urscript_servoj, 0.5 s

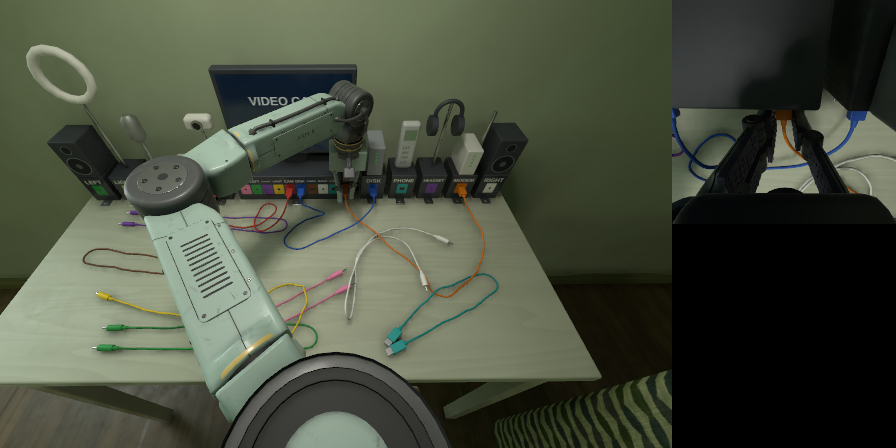R joints -43 94 90 92 -93 -89 -50, 785 -24 52, 3 1 -100, 2 -100 -1, 16. Torso joints 608. Base. Head 0 50. Camera 233 0 574, 65 0 -76, 0 -100 0
servoj([-0.7515, 1.6468, 1.5662, 1.5973, -1.6168, -1.5604, -0.8650])
rq_move(222)
set_torso([0.608])
set_base([0.000, 0.000, 0.0000])
set_head([0.0016, 0.8675])

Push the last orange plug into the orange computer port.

servoj([-0.7600, 1.6494, 1.5532, 1.6056, -1.6252, -1.5657, -0.8656])
rq_move(190)
